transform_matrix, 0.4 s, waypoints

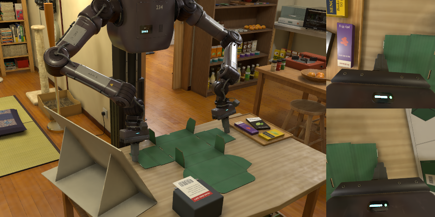R 429 -256 778, 26 -12 -96, -2 -99 12, 0. L 436 243 777, 26 11 -96, -1 -99 -12, 0. Base. Camera 1417 -823 1494, -75 53 -40, 56 83 3
right matrix: 0.966 -0.016 0.260 0.429 0.016 -0.993 -0.121 -0.256 0.260 0.121 -0.958 0.778; gripper: 0.000
left matrix: 0.966 -0.015 0.259 0.436 -0.046 -0.993 0.113 0.243 0.256 -0.121 -0.959 0.777; gripper: 0.000
base: 0.000 0.000 0.000

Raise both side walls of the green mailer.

right matrix: 0.966 -0.011 0.259 0.428 -0.006 -1.000 -0.020 -0.245 0.259 0.018 -0.966 0.803
left matrix: 0.965 -0.019 0.262 0.436 -0.022 -1.000 0.007 0.232 0.262 -0.013 -0.965 0.802
